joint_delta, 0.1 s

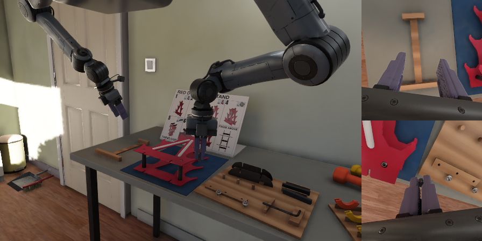R joints 17 40 -66 113 -77 -58 -67, 212 -155 117, 0 0 -100, 51 -86 0, 8. L joints 42 76 -111 127 7 -43 -104, 285 287 174, 45 -12 -88, -26 -97 0, 53. Torso joints 651. Base. Camera -415 -477 400, 82 52 -24, 54 -84 4

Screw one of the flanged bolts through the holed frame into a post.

R556439413482464488627492
